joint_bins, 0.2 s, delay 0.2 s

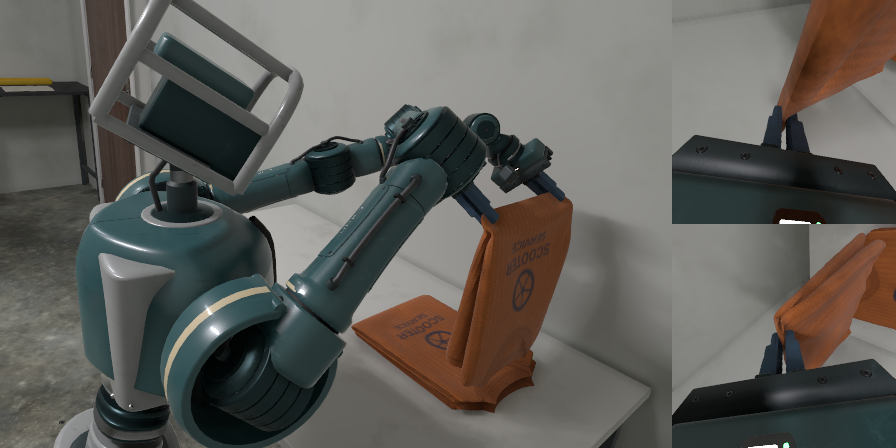R joints 135 -3 -116 74 -86 100 -140, 530 -55 1202, 51 -57 -64, -14 68 -72, 7. L joints 106 -6 -85 16 102 -52 47, 761 -6 1202, 69 -45 -57, -14 69 -71, 8. Torso joints 375. Base. Camera -109 -631 1491, 47 80 -37, 87 -48 8

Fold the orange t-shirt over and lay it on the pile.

128 128 128 128 128 128 128 13 128 129 128 130 128 128 129 10 128 131 116 128
